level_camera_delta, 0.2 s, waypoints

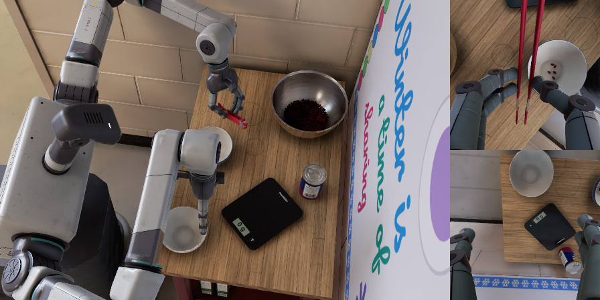R -53 1170 562, 0 100 0, 5 0 100, 126, tips 0 -75 146, 12 74 147, -12 74 147. L 3 1310 921, 18 92 -34, -89 0 -46, 16, tips 0 17 146, 12 -16 147, -12 -17 147. Camera 1474, 0 86 52, 100 1 0

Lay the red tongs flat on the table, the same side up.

R500500500 L506524549515511506488t500498500i500502500m500501499
